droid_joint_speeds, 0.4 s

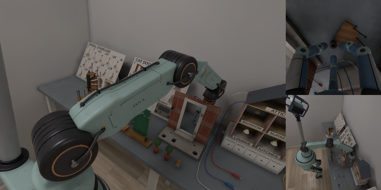R joints 17 58 54 2 60 35, 622 -193 847, 0 -1 -100, 60 -80 1, 33, tips 0 -24 147, 22 12 146, -21 12 146. Torso joints 270. Base. Camera -145 -269 1418, 72 45 -52, 58 -81 10

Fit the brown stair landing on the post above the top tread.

[0.00, 0.09, -0.02, 0.00, -0.07, 0.00, 0.77, 0.000, 0.000, 0.000, 0.000, 0.000, 0.000, 0.000, 0.000, 0.000, 0.000, 0.000, 0.000, 0.000]
